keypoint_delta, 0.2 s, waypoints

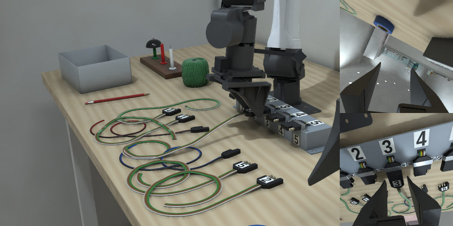R 143 407 1137, -13 99 -4, 34 1 -94, 52. L 177 357 640, -92 28 -27, 35 26 -90, 75. Camera 459, -3 33 94, 100 9 0

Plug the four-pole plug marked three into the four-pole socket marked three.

R500496499498501500498500500 L500500500
